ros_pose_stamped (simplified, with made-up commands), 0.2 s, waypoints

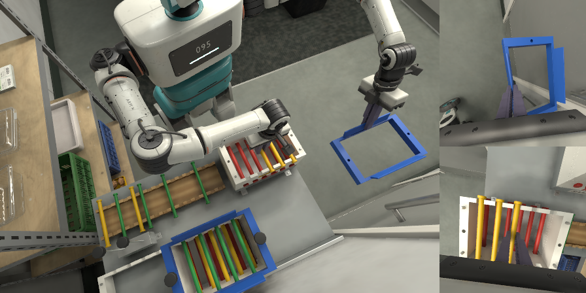R 418 36 162, -3 1 -100, -20 -98 -1, 12. L 567 398 178, 33 -7 -94, 92 -19 34, 5. Base. Camera 589 -220 912, -33 18 -93, 56 82 -4
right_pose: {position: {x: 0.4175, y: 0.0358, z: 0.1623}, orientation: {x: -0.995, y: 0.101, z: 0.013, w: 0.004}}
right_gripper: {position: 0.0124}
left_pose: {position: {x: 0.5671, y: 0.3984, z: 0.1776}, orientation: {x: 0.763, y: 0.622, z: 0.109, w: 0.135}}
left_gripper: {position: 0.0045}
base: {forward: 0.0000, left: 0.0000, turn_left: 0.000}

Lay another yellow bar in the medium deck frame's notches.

right_pose: {position: {x: 0.4174, y: 0.0345, z: 0.1593}, orientation: {x: -0.995, y: 0.101, z: 0.000, w: 0.001}}
right_gripper: {position: 0.0274}
left_pose: {position: {x: 0.5669, y: 0.3980, z: 0.1790}, orientation: {x: 0.763, y: 0.621, z: 0.113, w: 0.138}}
left_gripper: {position: 0.0000}
base: {forward: 0.0002, left: -0.0001, turn_left: 0.000}
